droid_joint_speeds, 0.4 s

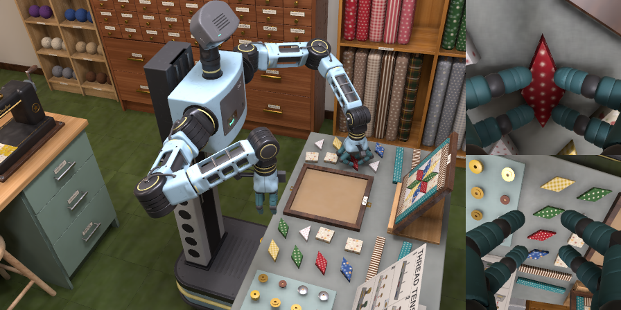R joints 126 86 -105 126 -76 105 116, 350 -336 262, 0 0 -100, -27 96 0, 30, tips 19 -23 131, 19 23 131, -19 23 131, -19 -23 131. L joints 84 39 -108 87 -94 67 -102, 501 189 3, 0 0 -100, -88 -47 1, 15, tips 19 15 109, 19 -16 110, -19 -16 110, -19 15 110. Torso joints 647. Base. Camera 704 -1212 1250, -35 68 -64, 92 38 -10

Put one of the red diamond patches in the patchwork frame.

[0.00, 0.01, 0.00, 0.00, 0.00, 0.00, 0.00, 0.73, 0.000, 0.000, 0.000, 0.000, 0.000, 0.000, 0.000, 0.000, 0.000, 0.000, 0.000, 0.000, 0.12, 0.04, 0.05, 0.13, 0.05, 0.14, 0.07, 1.00, 0.000, 0.000, 0.000, 0.000, 0.000, 0.000, 0.000, 0.000, 0.000, 0.000, 0.000, 0.000, 0.000, 0.000, 0.000, 0.000]
